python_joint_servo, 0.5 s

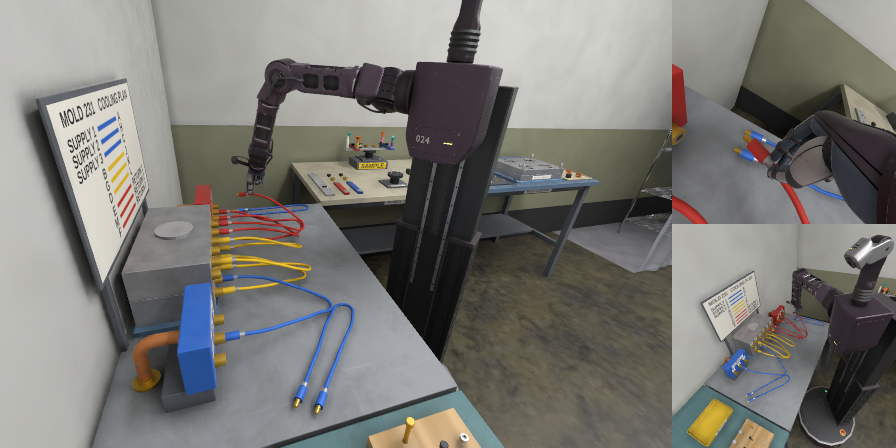R joints -66 109 -30 80 -110 20 -9, 132 -667 127, 15 -8 -99, -68 -73 -4, 3, tips 13 28 105, 20 45 105, 6 43 106, -8 34 52, -18 34 47. Torso joints 839. Base. Camera 909 234 572, -76 -49 -44, -57 82 7
arm.servo_j([-1.153, 1.909, -0.528, 1.390, -1.918, 0.341, -0.150])
arm.gripper.move(0.003)
arm.move_thumb(0.013, 0.028, 0.105)
arm.move_index(0.020, 0.045, 0.105)
arm.move_middle(0.006, 0.043, 0.106)
arm.move_ring(-0.008, 0.034, 0.052)
arm.move_little(-0.018, 0.034, 0.047)
torso.move(0.839)
base.move(0.000, 0.000, 0.000)

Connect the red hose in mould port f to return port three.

arm.servo_j([-0.661, 1.345, -0.106, 1.130, -2.232, 0.913, -0.992])
arm.gripper.move(0.000)
arm.move_thumb(0.013, 0.040, 0.102)
arm.move_index(0.019, 0.041, 0.104)
arm.move_middle(0.005, 0.037, 0.104)
arm.move_ring(-0.008, 0.035, 0.051)
arm.move_little(-0.018, 0.033, 0.046)
torso.move(0.841)
